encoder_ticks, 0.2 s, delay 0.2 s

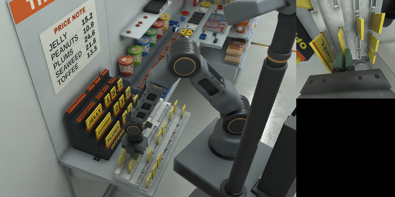R joints -40 34 123 -1 23 -68, 344 238 894, 1 0 -100, -95 -32 -1, 5. Torso joints 575. Base. Camera -229 786 1897, 51 -56 -66, -74 -67 0
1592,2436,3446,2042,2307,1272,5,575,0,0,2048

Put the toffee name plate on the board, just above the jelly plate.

1599,2363,3444,2043,2382,1264,0,575,0,0,2048
